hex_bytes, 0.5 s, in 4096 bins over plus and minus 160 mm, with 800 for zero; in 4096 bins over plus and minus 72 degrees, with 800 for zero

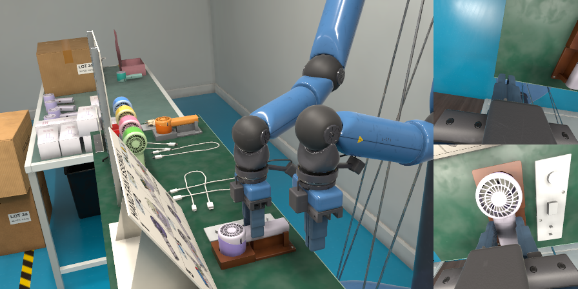R 45 573 859, -1 100 0, -30 0 96, 34. L 148 502 692, 0 100 0, -30 0 95, 4. Base. Camera 1398, -3 39 92, 100 6 0

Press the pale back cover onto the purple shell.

80080080080080080079D800800800800800800ED3800800800
